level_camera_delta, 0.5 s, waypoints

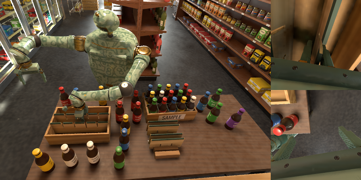R -610 629 745, 1 100 0, -97 1 -26, 110. L -304 839 620, 1 100 0, -7 0 100, 20. Base. Camera 898, 4 66 75, 100 -6 0

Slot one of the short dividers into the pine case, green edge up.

R501500500 L512420496501498501500 B500500500
